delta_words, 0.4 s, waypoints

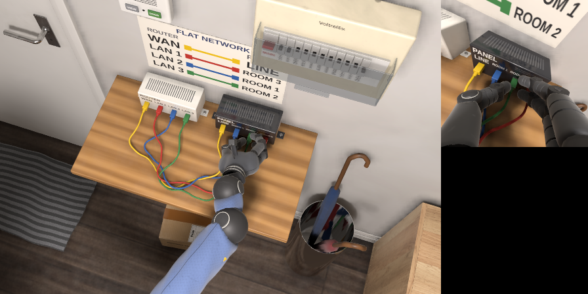R 76 1365 618, 23 59 77, 96 -27 -8, 12, tips 0 -18 176, 15 16 178, -15 17 178. Base. Camera 1432, 0 91 40, 100 0 0

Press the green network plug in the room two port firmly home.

R left 3 down 13 away 3t500500500i500500500m500500500 B500500500
